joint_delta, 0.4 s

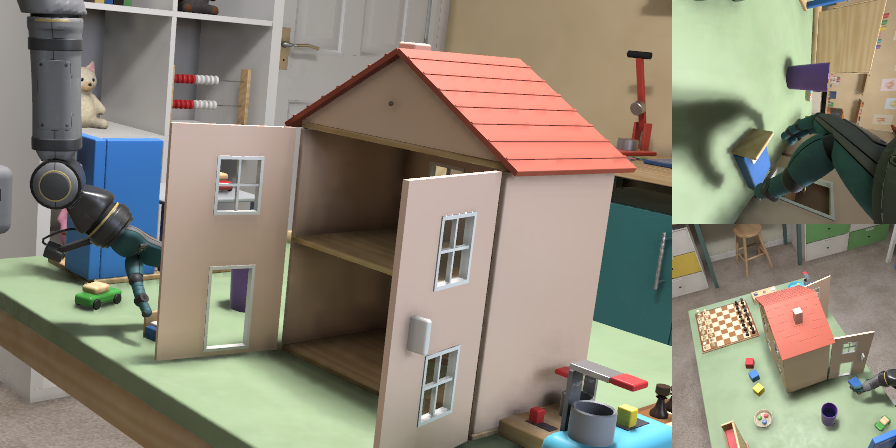R joints -88 57 -2 120 -150 49 125, 178 408 708, 64 8 -76, -13 99 0, 68, tips 13 -1 105, 18 79 105, 3 80 105. Torso joints 532. Camera 1268 -304 1085, -73 66 -19, 66 75 10

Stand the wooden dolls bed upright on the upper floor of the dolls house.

R528582492440448516527489t500505500i500495500m500493500
